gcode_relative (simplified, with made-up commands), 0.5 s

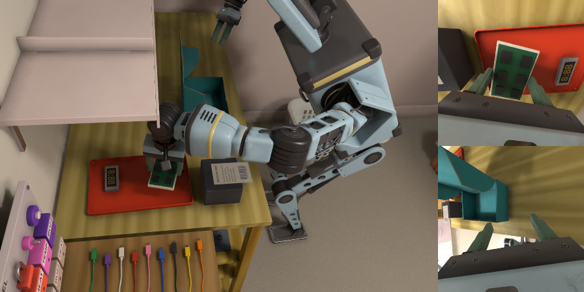R 416 -222 166, 39 45 -81, 19 -89 -41, 80. L 639 309 79, 2 -5 -100, 97 -24 3, 74. Base. Camera 647 980 936, -16 -65 -74, -99 14 9

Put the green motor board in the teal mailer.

T2 G91 G1 X-102.3 Y-22.7 Z31.5 A-4.7 B0.2 C1.9 S63.9
